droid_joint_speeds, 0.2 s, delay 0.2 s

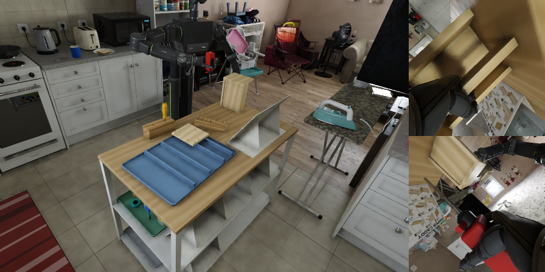R joints 85 73 -100 119 43 13 -53, 540 -158 1189, 95 32 -1, -32 95 -3, 30, tips 12 -1 106, 22 45 100, 4 38 100, -12 39 99, -24 48 90. L joints -4 45 -32 101 28 10 -86, 498 203 913, 100 7 -6, -6 99 12, 0, tips 4 -44 96, 18 -34 54, 4 -33 54, -11 -30 52, -22 -81 89. Torso joints 829. Base. Camera 1633 -1054 1646, -64 51 -57, 58 81 7

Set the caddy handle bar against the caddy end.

[0.01, 0.49, -0.08, -0.16, -0.44, 0.38, 0.46, 0.81, 0.000, 0.000, 0.000, 0.000, 0.000, 0.000, 0.000, 0.000, 0.000, 0.000, 0.000, 0.000, 0.000, 0.000, 0.000, 0.00, 0.00, 0.00, 0.00, 0.00, 0.00, 0.00, 1.00, 0.000, 0.000, 0.000, 0.000, 0.000, 0.000, 0.000, 0.000, 0.000, 0.000, 0.000, 0.000, 0.000, 0.000, 0.000, 0.000, 0.000, 0.000, 0.00]
